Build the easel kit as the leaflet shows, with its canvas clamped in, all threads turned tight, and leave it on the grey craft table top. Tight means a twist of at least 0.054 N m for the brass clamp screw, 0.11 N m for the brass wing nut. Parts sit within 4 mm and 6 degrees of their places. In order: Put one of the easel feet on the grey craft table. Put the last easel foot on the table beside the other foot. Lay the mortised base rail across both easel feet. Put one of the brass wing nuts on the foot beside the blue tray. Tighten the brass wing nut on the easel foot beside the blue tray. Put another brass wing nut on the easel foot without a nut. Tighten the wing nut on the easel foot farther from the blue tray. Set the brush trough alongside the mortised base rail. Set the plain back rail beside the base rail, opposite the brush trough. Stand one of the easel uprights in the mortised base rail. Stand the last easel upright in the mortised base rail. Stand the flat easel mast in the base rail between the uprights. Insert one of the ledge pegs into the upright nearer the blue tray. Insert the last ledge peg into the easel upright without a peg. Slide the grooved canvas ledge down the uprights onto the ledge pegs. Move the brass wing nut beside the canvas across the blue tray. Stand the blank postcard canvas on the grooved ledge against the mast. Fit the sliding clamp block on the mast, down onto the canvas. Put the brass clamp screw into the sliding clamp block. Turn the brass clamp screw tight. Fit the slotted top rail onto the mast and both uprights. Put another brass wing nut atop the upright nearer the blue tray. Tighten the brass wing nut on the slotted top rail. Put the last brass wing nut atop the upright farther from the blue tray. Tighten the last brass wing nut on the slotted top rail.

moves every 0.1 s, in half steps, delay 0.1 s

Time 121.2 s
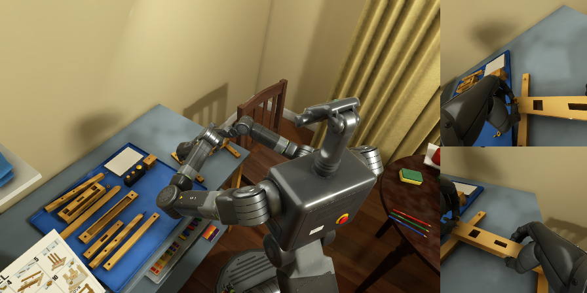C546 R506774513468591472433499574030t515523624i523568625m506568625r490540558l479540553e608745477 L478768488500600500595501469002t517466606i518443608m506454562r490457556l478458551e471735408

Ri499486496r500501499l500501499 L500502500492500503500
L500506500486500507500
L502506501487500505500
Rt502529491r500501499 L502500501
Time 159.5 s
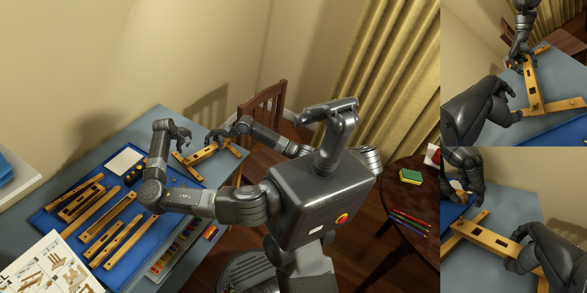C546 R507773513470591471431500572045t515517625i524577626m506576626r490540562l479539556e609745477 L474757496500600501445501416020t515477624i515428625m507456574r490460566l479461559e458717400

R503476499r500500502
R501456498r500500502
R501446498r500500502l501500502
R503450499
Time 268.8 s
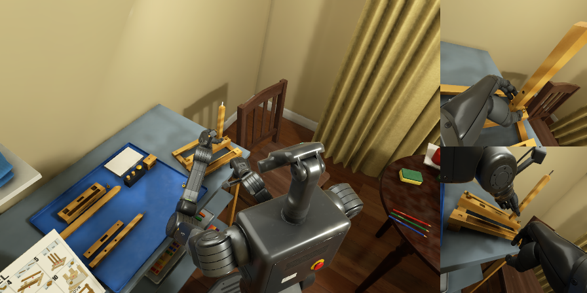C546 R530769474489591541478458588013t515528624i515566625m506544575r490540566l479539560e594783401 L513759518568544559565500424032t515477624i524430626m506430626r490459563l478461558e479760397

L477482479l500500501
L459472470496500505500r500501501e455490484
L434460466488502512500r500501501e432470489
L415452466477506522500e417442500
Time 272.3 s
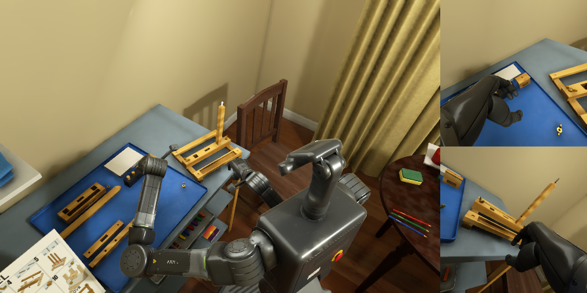C546 R528769472483590539464457583013t515528624i515566625m506544575r490540566l479539560e604784409 L449752457521594526574502433033t515477624i524430626m506430626r490460566l478461560e452736354

B493461557
B494469545
B496481528
B498493512
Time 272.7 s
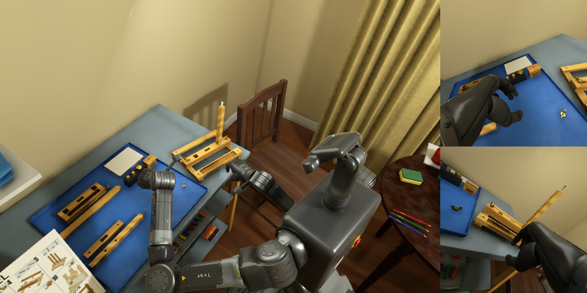C546 R527769469476590535450457575013t515528624i515566625m506544575r490540566l479539560e611784420 L451752440516594529585502447033t515477624i524430626m506430626r490460566l478461560e471736340

hold
hold
hold
hold
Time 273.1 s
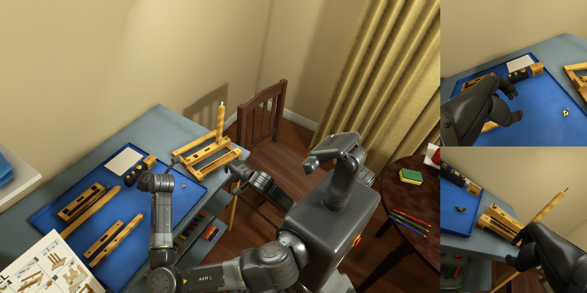C546 R525769468476591535449458574013t515528624i515566625m506544575r490540566l479539560e612784421 L450752438516594530586501448033t515477624i524430626m506430626r490460566l478461560e474736338

hold
hold
hold
L500498497t500499500i500501500m501502500
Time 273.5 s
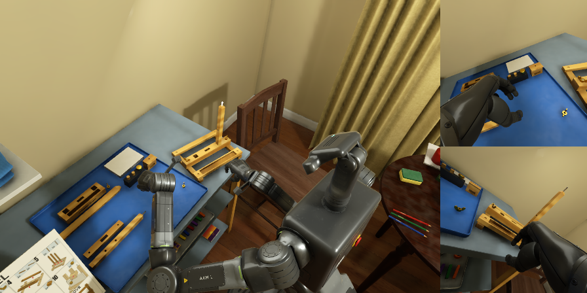C546 R526769468476591535449457575013t515528624i515566625m506544575r490540566l479539560e612784421 L451752439516594530585502448033t515477624i524430626m506430626r490460566l478461560e473736338

L493500487494500503500t500497500i500502500
L483504472490500507500t501491498i500504499m500505498r500500499l501500499
L464510448482502513500t500498500i500502500m500503500r499500500l501500500
L450518425473502516500t500496499i500503499m500503499
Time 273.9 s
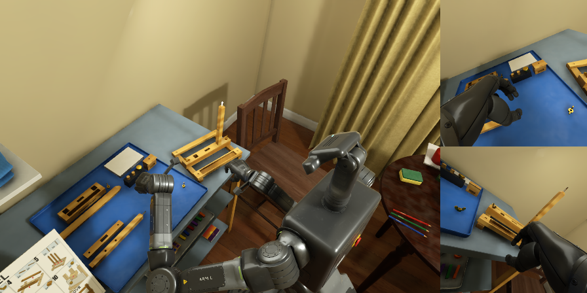C546 R526769468476591535449458575013t515528624i515566625m506544575r490540566l479539560e612784421 L448753435513596525585502448024t516472624i524433625m506433625r490460565l479461559e473735337

L438520411468502519500t501486496i499507498m500507497r500499498l500500498
L436522406465502522500t500499500i500501500m500501500r501500500l500499500
L434522404465502522500t501492498i499504499m499505499r500500499l500500499
L434522404465502522500t499508503i501497502m500496502r500500502l500500501
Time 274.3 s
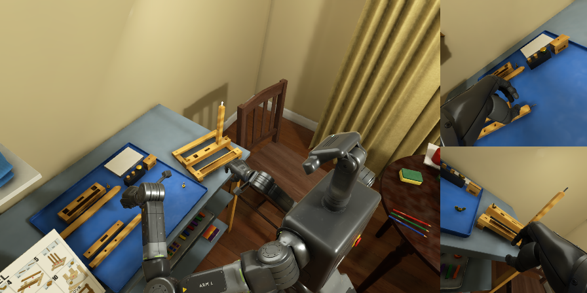C546 R526769468476591535449457575013t515528624i515566625m506544575r490540566l479539560e612784421 L436757419502600506584501446011t516464622i523437624m506438623r490460565l479461558e473731328

L436524406465502522500t499506502m500497501r500500501
L436524406465502522500i501498501e502478458
L437522410468502521500
L440520416469502520500
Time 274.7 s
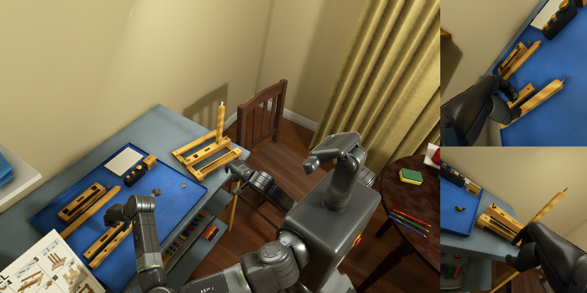C546 R526769468476591535449458575013t515528624i515566625m506544575r490540566l479539560e612784421 L420763396486597479583500445021t515471624i524435626m506435625r490460566l479461559e473727320

L456516434476502516500
L471510458485500510500
L487502479492500506500
hold
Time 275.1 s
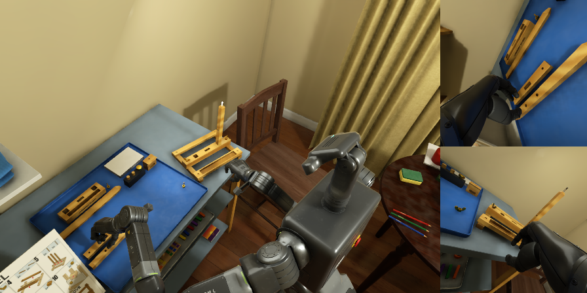C546 R526769468476590535449457575013t515528624i515566625m506544575r490540566l479539560e612784421 L411766383477591466583500444022t515472625i524435625m506435625r490460566l479461559e474725314

hold
hold
L504524501
L504550501500498500500
L504558501
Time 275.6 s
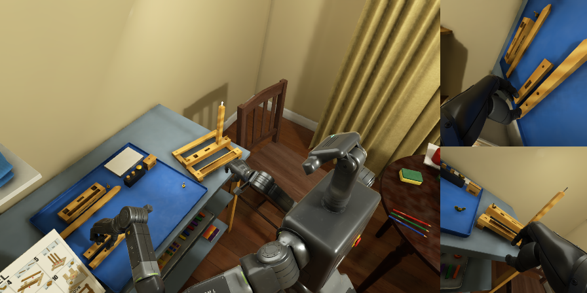C546 R526769468476590535449457575013t515528624i515566625m506544575r490540566l479539560e612784421 L411768383476591465583500444022t515472625i524435625m506435625r490460566l479461559e474726314

L503546500
L503524500
L503508500
hold
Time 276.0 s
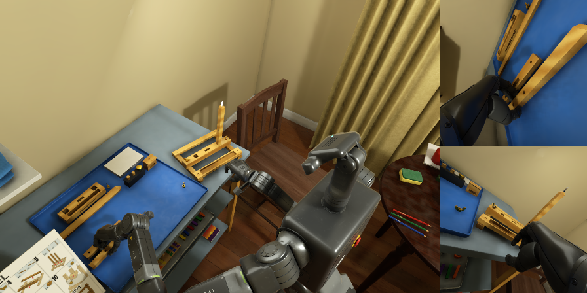C546 R526769468476591535449457575013t515528624i515566625m506544575r490540566l479539560e612784421 L412778383477591464583500445022t515472625i524435625m506435625r490460566l479461559e475729314

Li500499500
hold
Lt500494500i500505500m500504500
Li500504500
Lt500494500i500505500m500505500
Lt501493498i499503499m500502499
